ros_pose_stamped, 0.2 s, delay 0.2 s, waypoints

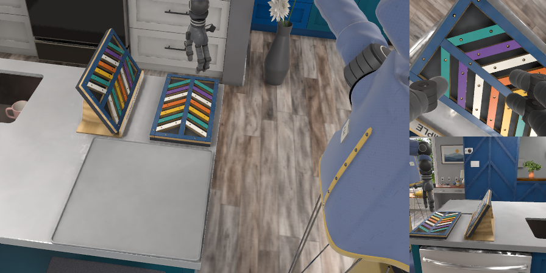R 633 -714 1100, 0 -1 -100, -59 81 0, 70, tips 0 -47 177, 15 46 178, -15 46 178. Base. Camera 483 885 2149, 4 -74 -67, -99 -11 6
pose: {position: {x: 0.6333, y: -0.7144, z: 1.0996}, orientation: {x: 0.312, y: -0.950, z: 0.003, w: 0.001}}
gripper: {position: 0.0702}
thumb: {thumb_x: 0.0000, thumb_y: -0.0466, thumb_z: 0.1770}
index: {index_x: 0.0152, index_y: 0.0461, index_z: 0.1782}
middle: {middle_x: -0.0152, middle_y: 0.0461, middle_z: 0.1781}
base: {forward: 0.0000, left: 0.0000, turn_left: 0.000}

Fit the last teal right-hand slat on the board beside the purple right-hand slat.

pose: {position: {x: 0.6195, y: -0.7049, z: 1.0989}, orientation: {x: 0.312, y: -0.950, z: -0.002, w: -0.002}}
gripper: {position: 0.0708}
thumb: {thumb_x: 0.0000, thumb_y: -0.0464, thumb_z: 0.1770}
index: {index_x: 0.0152, index_y: 0.0463, index_z: 0.1780}
middle: {middle_x: -0.0152, middle_y: 0.0463, middle_z: 0.1779}
base: {forward: 0.0000, left: -0.0004, turn_left: 0.000}
